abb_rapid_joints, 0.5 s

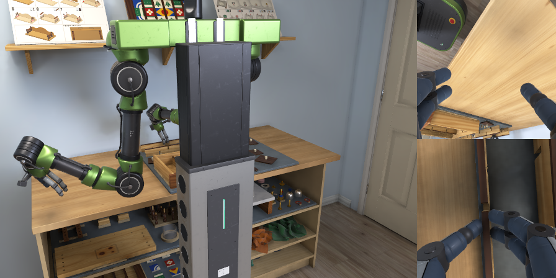R joints -15 47 40 -33 -50 -160, 781 -129 59, 6 -34 -94, -100 -2 -5, 5, tips 0 -12 146, 12 11 147, -12 11 147. L joints 80 -1 124 48 -104 161, 256 503 136, 23 -40 -89, 86 51 0, 83, tips 0 50 146, 12 -50 147, -12 -49 147. Torso joints 676. Base. Camera -1050 495 723, 85 -43 -32, -45 -89 -1
T_ROB_R: MoveAbsJ [-14.9,46.5,39.6,-32.8,-49.9,-159.6], vmax, fine, tool0;
T_ROB_R: g_MoveTo 5.2;
T_ROB_R: Set_thumb [0.0,-11.7,146.3];
T_ROB_R: Set_index [11.5,10.7,147.2];
T_ROB_R: Set_middle [-11.5,10.6,147.2];
T_ROB_L: MoveAbsJ [79.6,-1.1,123.9,47.5,-103.7,161.1], vmax, fine, tool0;
T_ROB_L: g_MoveTo 82.9;
T_ROB_L: Set_thumb [0.0,50.4,145.8];
T_ROB_L: Set_index [11.5,-49.8,146.7];
T_ROB_L: Set_middle [-11.5,-49.5,146.6];
Set_torso [675.7];
Set_base [0.0,0.0,0.0];

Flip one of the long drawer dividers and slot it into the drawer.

T_ROB_R: MoveAbsJ [-15.7,45.5,47.5,-31.9,-57.5,-161.1], vmax, fine, tool0;
T_ROB_R: g_MoveTo 0.1;
T_ROB_R: Set_thumb [0.0,20.6,124.5];
T_ROB_R: Set_index [11.5,-15.5,132.0];
T_ROB_R: Set_middle [-11.5,-15.6,132.0];
T_ROB_L: g_MoveTo 83.5;
T_ROB_L: Set_thumb [0.0,50.7,145.8];
T_ROB_L: Set_index [11.5,-49.4,146.1];
T_ROB_L: Set_middle [-11.5,-49.8,146.6];
Set_base [0.0,-0.1,0.0];
